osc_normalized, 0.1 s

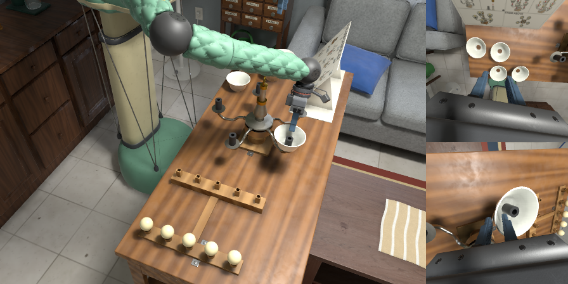R 872 -235 175, 6 -37 -93, 22 -90 37, 22. L 591 237 352, 0 0 -100, 0 -100 0, 38. Camera 1131 -1228 1101, -36 60 -72, 85 52 1

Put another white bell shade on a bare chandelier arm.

[0.000, 0.004, 0.010, 0.000, 0.000, 0.000, 0.59, -0.002, 0.015, -0.021, -0.007, -0.003, 0.007, 0.30]
